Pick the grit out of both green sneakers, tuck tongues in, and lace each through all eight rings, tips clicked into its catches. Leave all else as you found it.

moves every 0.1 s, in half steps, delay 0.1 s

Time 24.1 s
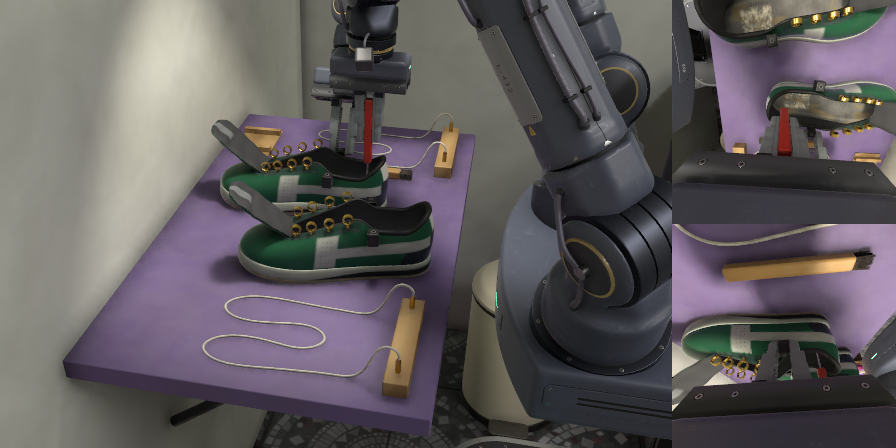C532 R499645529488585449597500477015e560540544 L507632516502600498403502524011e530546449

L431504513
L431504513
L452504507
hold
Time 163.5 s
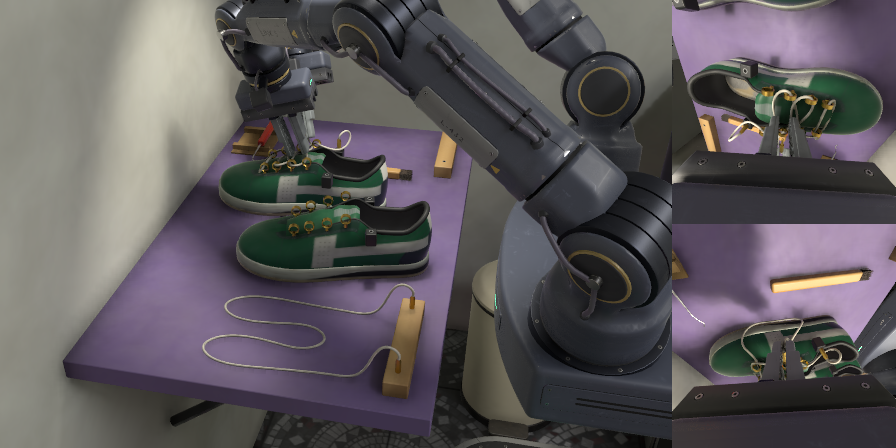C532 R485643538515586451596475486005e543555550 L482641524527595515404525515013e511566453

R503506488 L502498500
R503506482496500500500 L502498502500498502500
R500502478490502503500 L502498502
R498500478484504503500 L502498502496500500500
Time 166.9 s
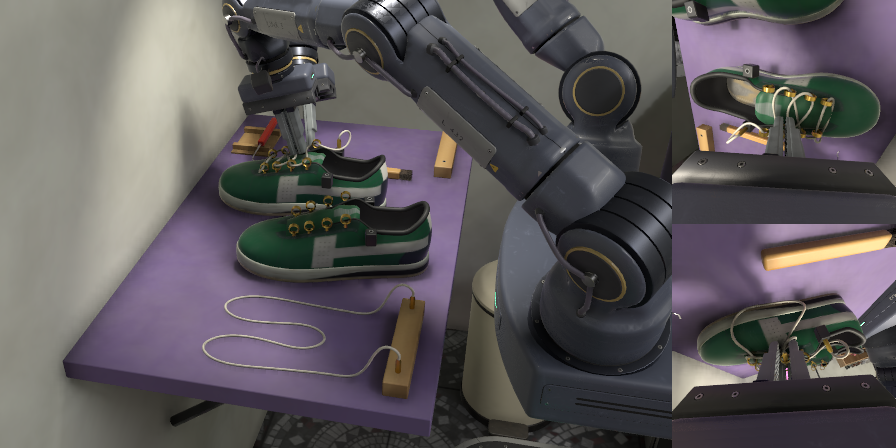C532 R484643532508572431596475485013e544559557 L482641524525597499404525515002e514571462

R501484510e498498496 L496492474
R500484506502500500500 L496488472
R502480498506500500500 L496484474504500500500
R503474486512502497500 L494478478506500500500
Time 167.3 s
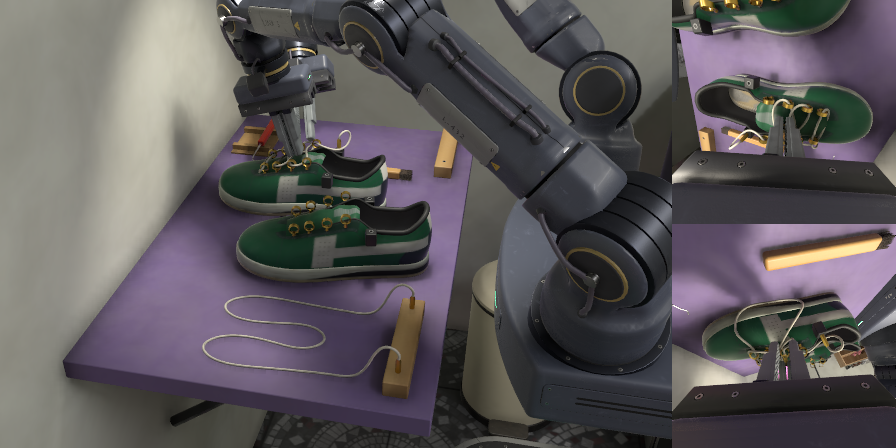C532 R484640533508573432596475485013e544557556 L481639519526597501404525514002e513567457

R504468472520502495500 L495474484510500499500
R505468462524502492500 L503476486516502497500
R507466459524504492500 L511480481524504492500
R507470461524504494500 L516486479527504490500
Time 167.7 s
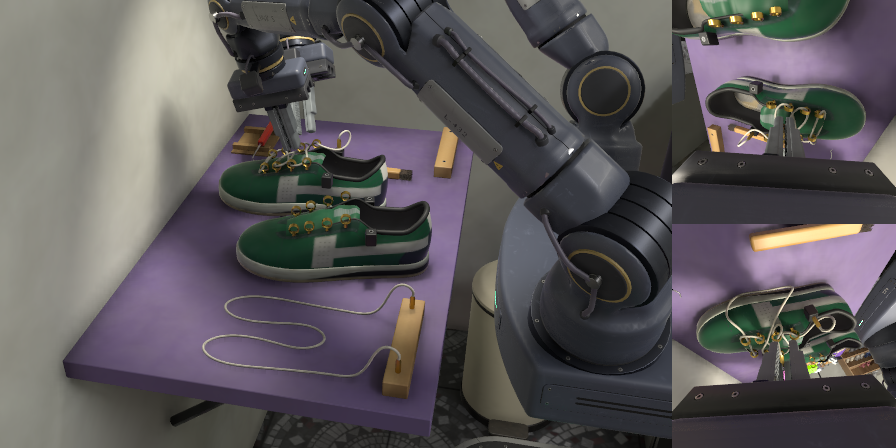C532 R484635528511580442594473480013e546552550 L481635516527596509405526517002e512564452

R505476464522502494500 L518490479527506492500e496476444
R506488468516502495500 L515492483522506494500e497484458
R506504475510502497500 L509494489512504495500
R505512484
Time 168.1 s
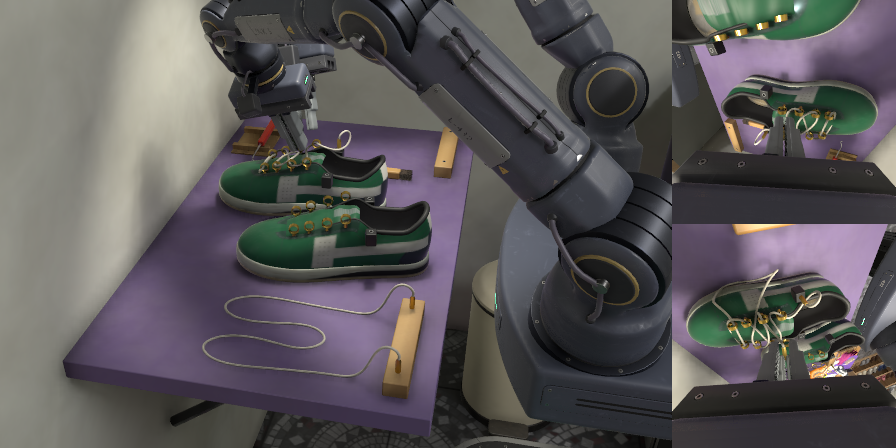C532 R486631520513587453593472474013e549546542 L484633513534591524407528526002e511558439

R503514490502500500500 L504498498
R504510494
L502498498502500500500
hold
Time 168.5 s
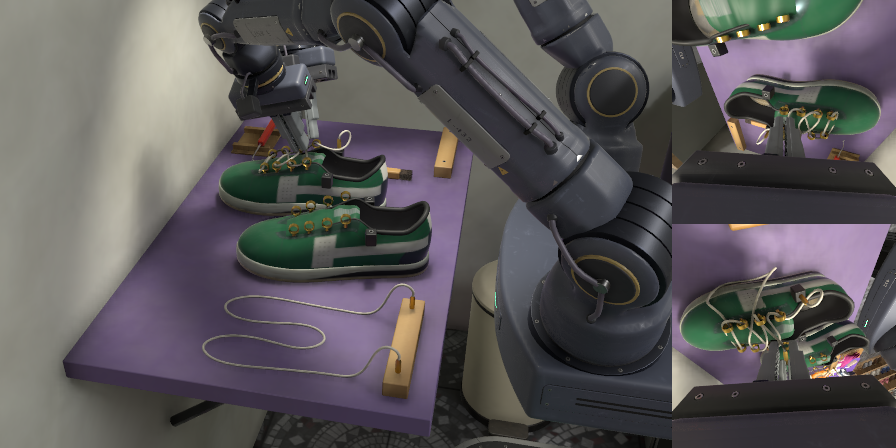C532 R486634519513588454592472474013e548546542 L484633512534591524408528526002e511558439

hold
hold
R502498500500500500487
hold
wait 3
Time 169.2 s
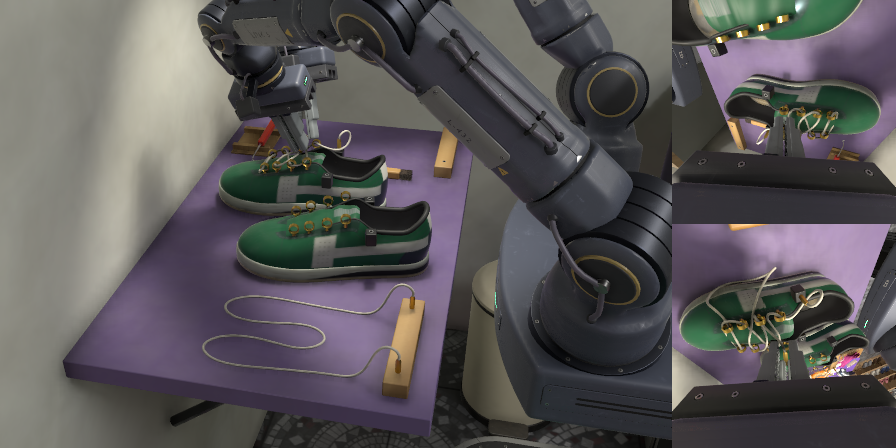C532 R486634519513588454592472474005e548546542 L484633512534591525408528526002e511558439

hold
hold
hold
L502498498500500500511
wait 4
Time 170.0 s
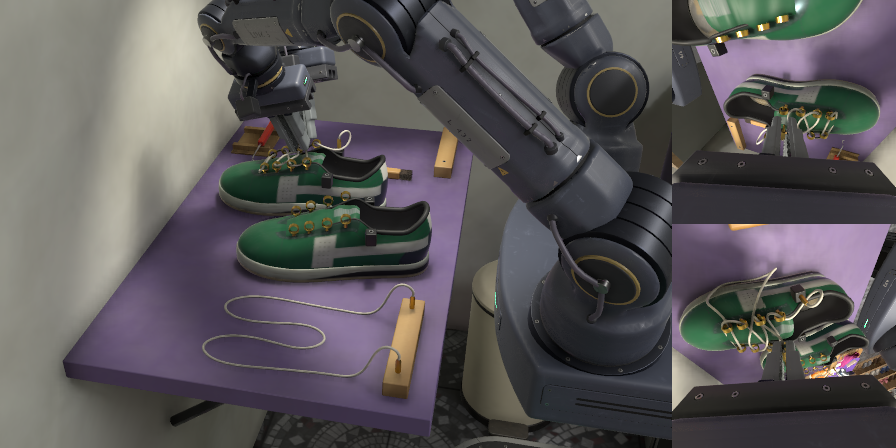C532 R486634519513588454592472474005e548546542 L484633512534591525408528526013e511558439

hold
R504500500504498498500 L501500492504500500500
R504502502510496497500 L501500484510498497500
R506508504522492494500 L500506478522492494500
R511512509537488489500 L505516484537488491500
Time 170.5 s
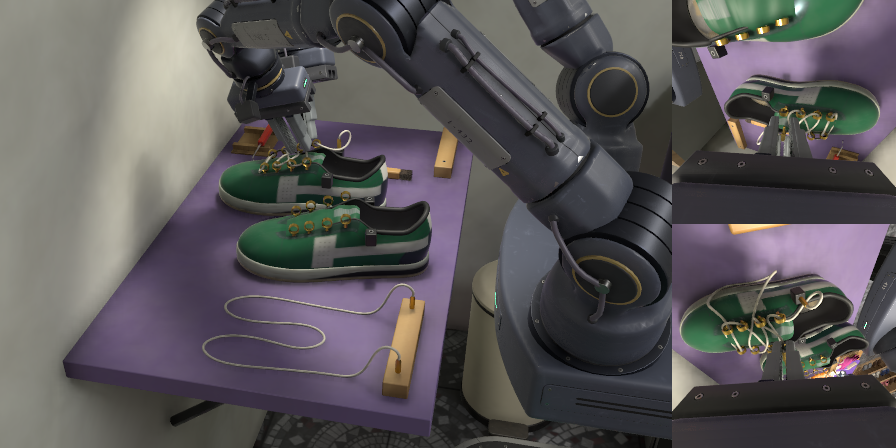C532 R486634520515589456592472474005e548546541 L484634511535590528408528526013e510558436

R509510511545486489500 L505522488543486489500
R505504508541488491500 L505518492537488489500
R502498504529492492500 L504510496526492494500
hold
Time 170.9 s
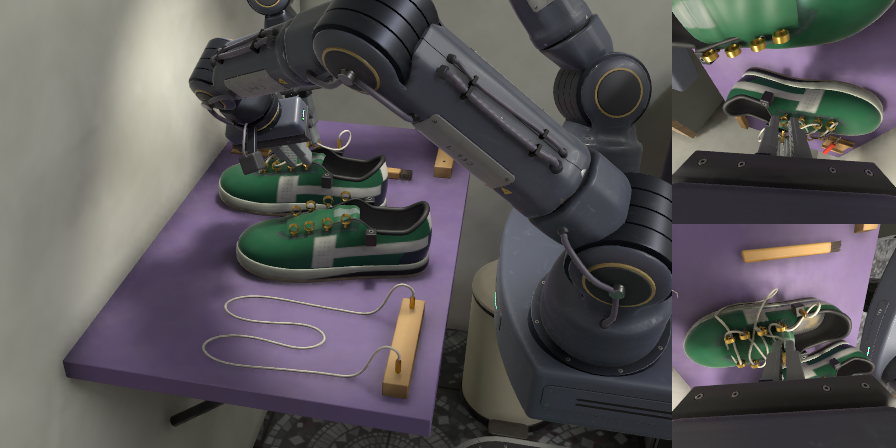C532 R487636522525596486593472474005e543546531 L484638508538575555407528525013e506560419

R502498500504498500500 L502500500
hold
hold
hold
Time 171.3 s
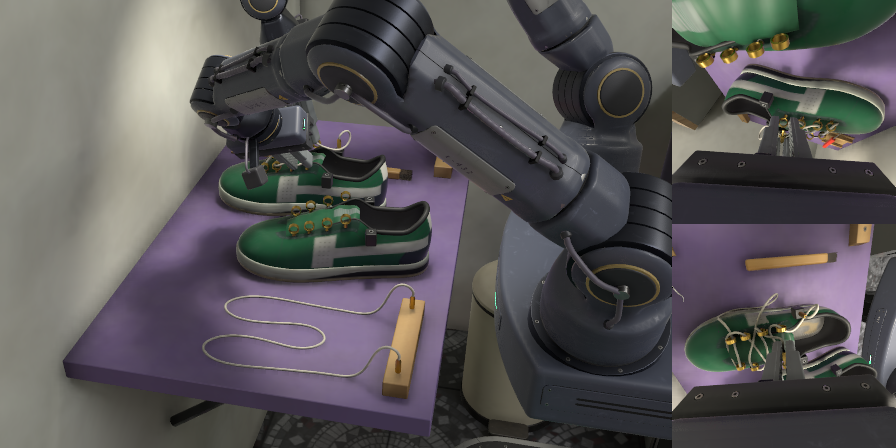C532 R487636522526596490593472475005e543546530 L484638508537573557407527525013e505560419

hold
R502500500 L502500500
hold
L502500500
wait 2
R504504496498502500500
R506510494494502500500 L504500502
R505514490492502503500 L504504502
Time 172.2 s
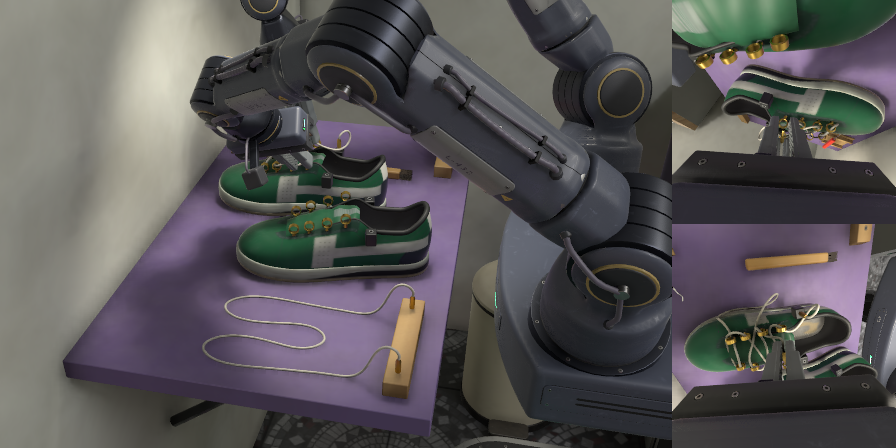C532 R487637522526596490593472474005e543546530 L484638508537573557407527525013e505561419

R503512486490502503500 L506508502502502498500
R501508482490504503500 L506512500
R499508482490504503500 L506512500500500500500
R499504484498500502500 L506510502
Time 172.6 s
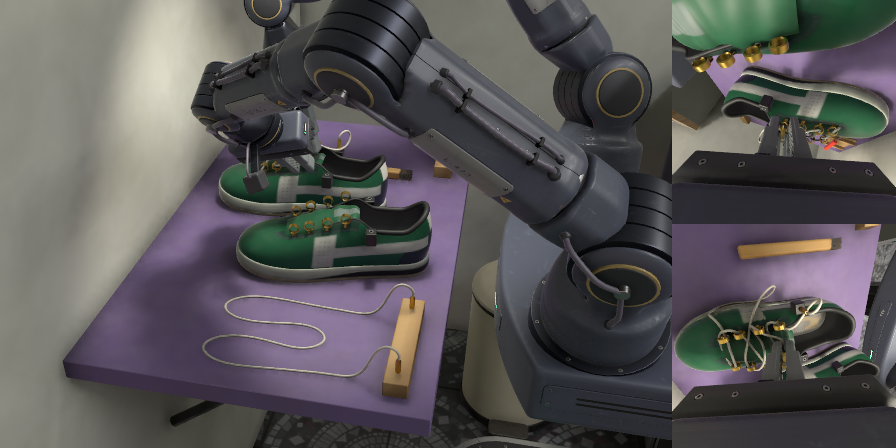C532 R488640519524595482592472474005e543547532 L485641509539572557408528526013e504562419

R501502486504498500500 L506508502
R501500490508498497500
R500500494508498497500 L502502500
hold
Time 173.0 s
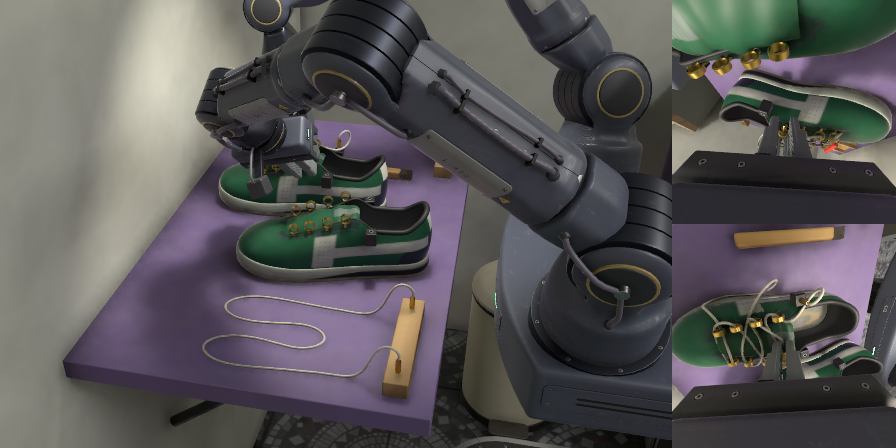C532 R487640516525596484592472474005e542547530 L486642509538573557408528526013e504562419

R502500498 L502500500
hold
hold
L502498498500500500487
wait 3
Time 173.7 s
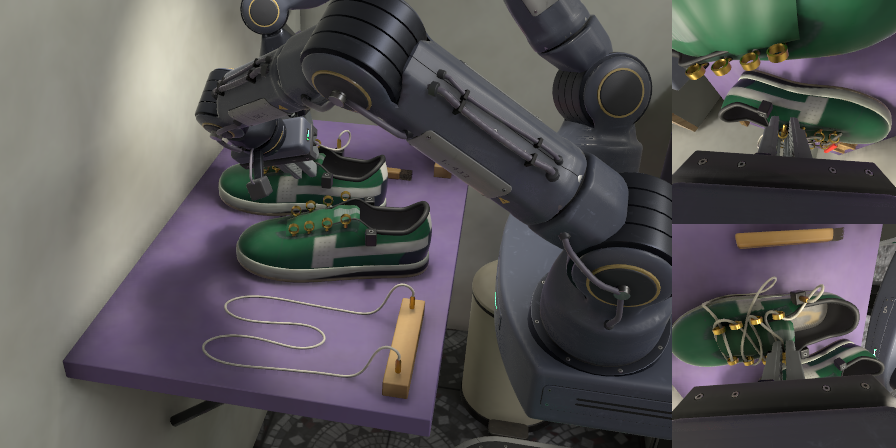C532 R487640516525596486593472474005e542547529 L486642509538573557408528526013e504562419

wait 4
R502500500500500500510
R502500500500500500508
hold
hold
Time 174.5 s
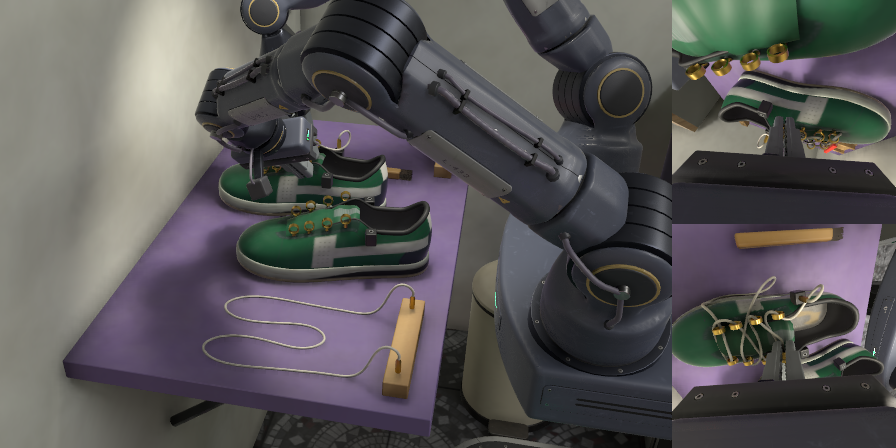C532 R487640516525596486592472474005e542547529 L486642509538573557408528526002e504562419

hold
L502500500
R500494500 L502500496496502502500
R500488500 L499500488486504505500
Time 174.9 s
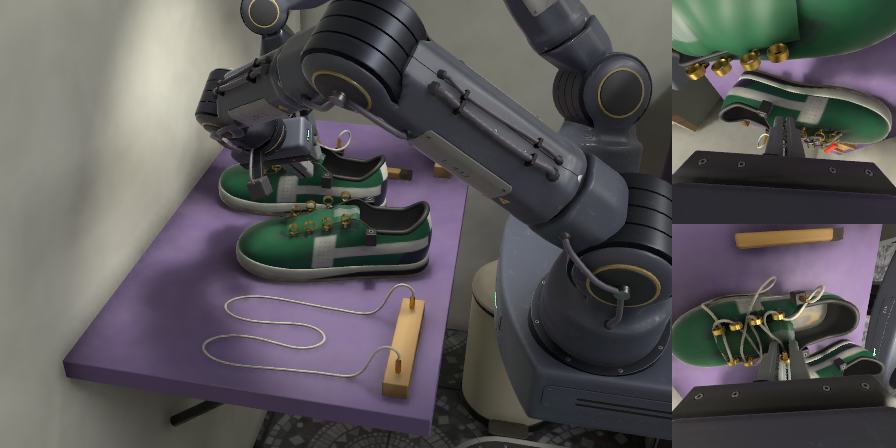C532 R487640516525596486592472474013e542547529 L486642509538573557408528526002e504562420

R498482502 L497500480474508506500
R498478504 L494498470467510508500
R504484506494500506500 L492494469467510508500
R519496507487498517500 L492490471471508508500
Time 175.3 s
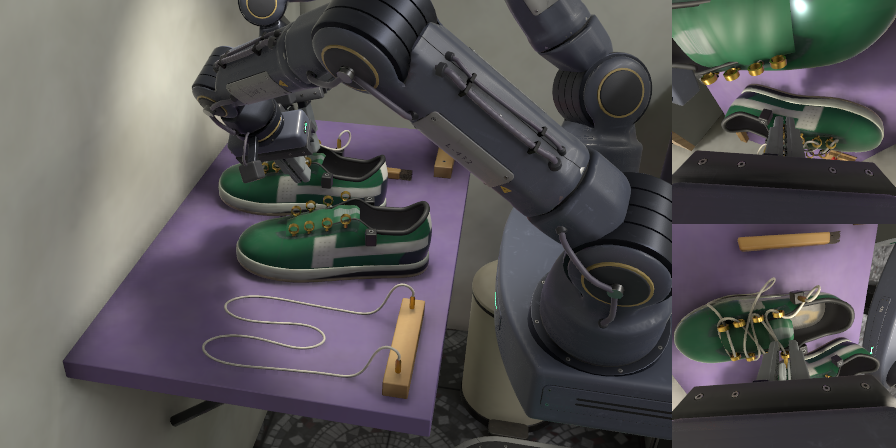C532 R487637517524596485593473475013e543546530 L484642504537585538408528526002e508558426

R527510510484498521500e544476527 L494488476473508508500
R525518510487498517500e532484524 L493486480475508508500
R517522507493498511500e513496517 L495480482473506512500
R508516503e501502510 L497472482471504518500
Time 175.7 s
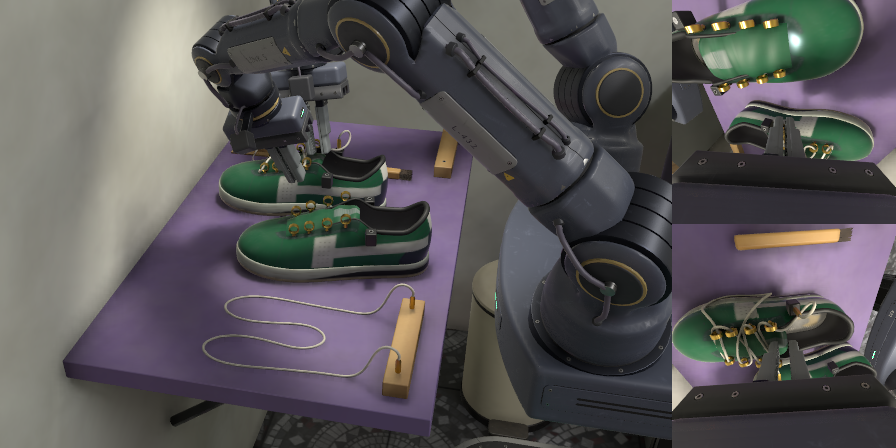C532 R491640519513596477596482478013e550542535 L482639499532593519407527525002e511556432

R504508500e496504502 L499460480468502524500
Re494504500 L498454478470500526500
L496450478476500524500
L496448478483502517500
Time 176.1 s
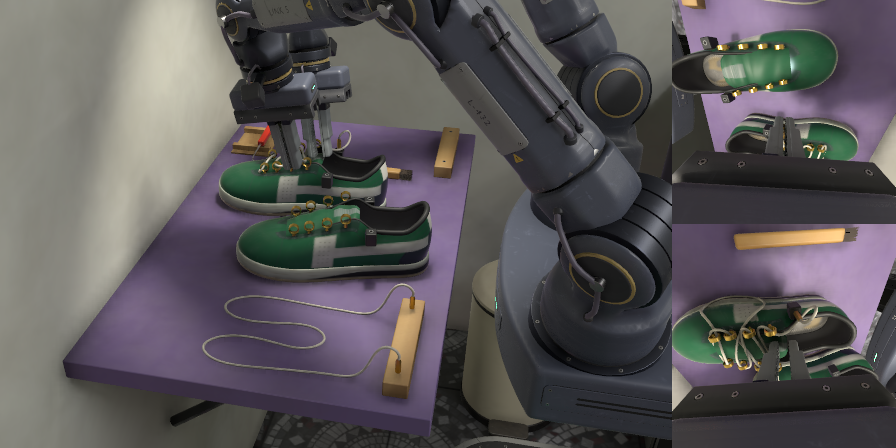C532 R491640519512596476596483478013e551542536 L482630495516599500404515522002e520549437

R504506500500500498500 L494448478489502513500
L494448476493500511500
L494446476493500511500
L494446478493500511500
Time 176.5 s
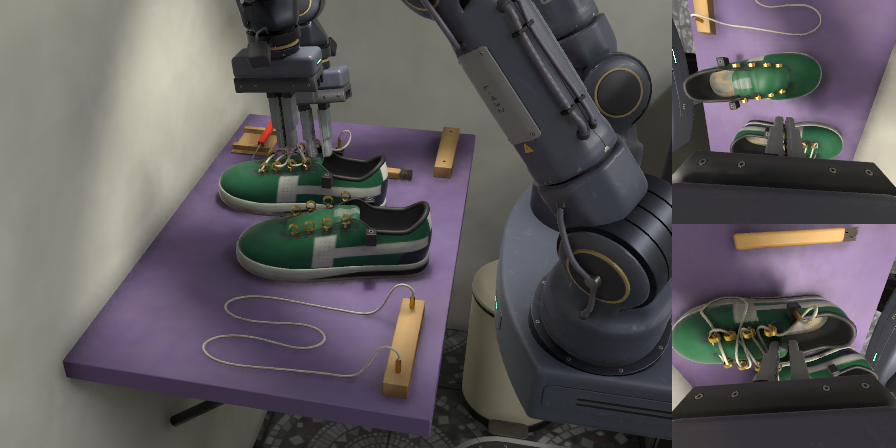C532 R491640519512596476596483478013e551543536 L480620491507600493403508521002e525545435

L494446478493500511500
L494446478493502511500
L495452480493502509500
L495456482495500508500
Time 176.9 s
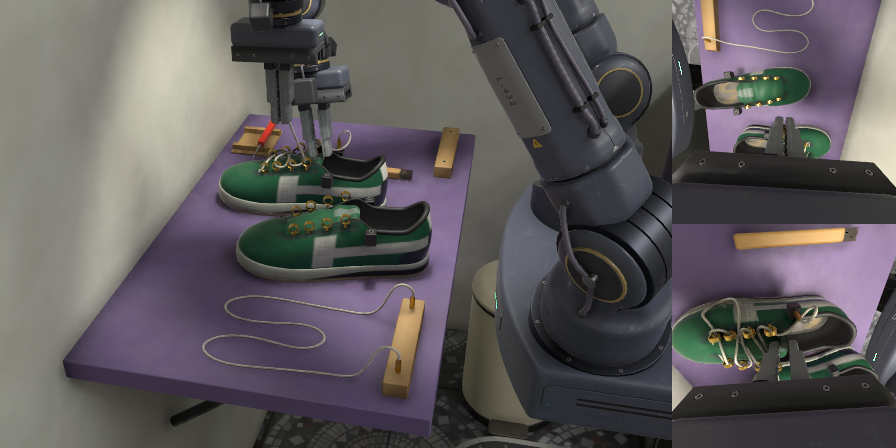C532 R491640519512596476596483479013e551543536 L478609487500599488402502522002e529542434

R504492502498500498500 L504478496506498502500
R504468504494502498500 L515512519525496488500
R505442508484504497500 L527544538544494477500
R509426515468508496500 L534558552558492470500
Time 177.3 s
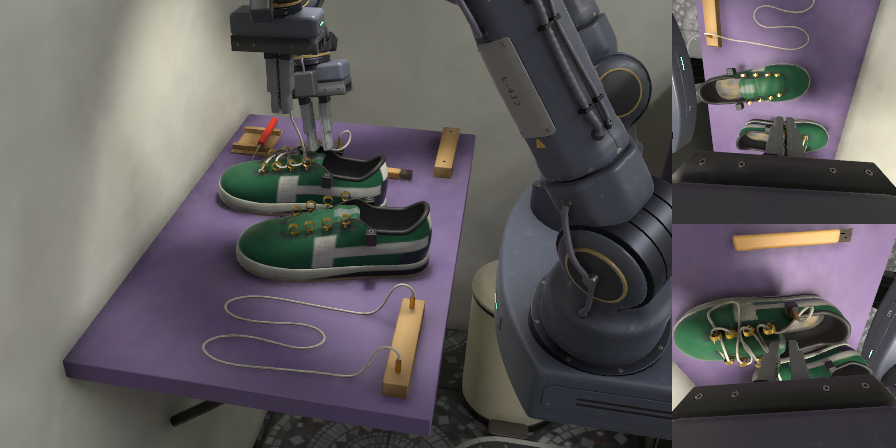C532 R492635520512595471596481478013e553542538 L481610490506600503402506520002e528541429

R509428517458510495500 L538562559566490465500
R507440508460508497500 L538558559566490465500
R503464486472506496500 L534554556564490467500
R499488464486504497500 L532546548558490470500
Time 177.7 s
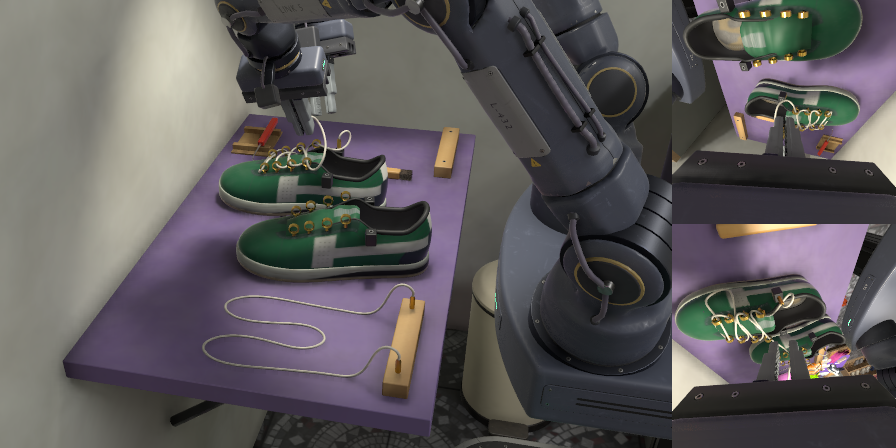C532 R493623522512584448594474479013e557542544 L487621500526588541404519519002e522544421

R499508458 L525536536546492477500
R499516464 L514520521529494486500
R502518476 L507508512514498493500
R503514486
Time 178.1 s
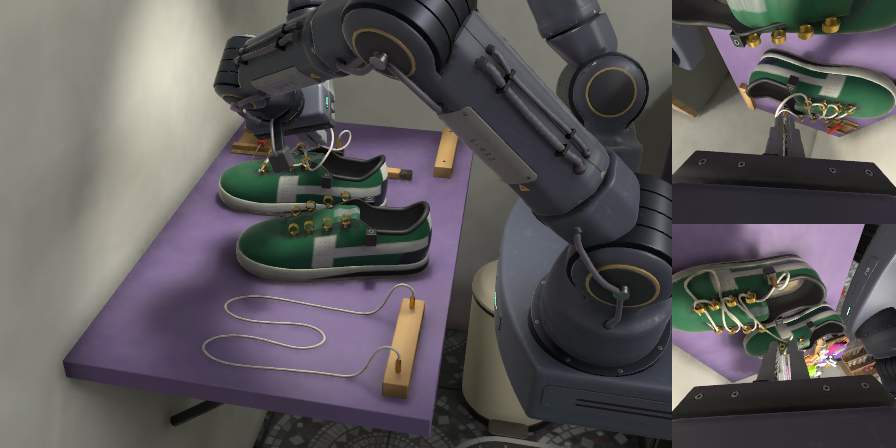C532 R492625514512582445593472479013e555543544 L491628507535568565406528521002e513552413

R503510492 L504500500
hold
hold
R502498500
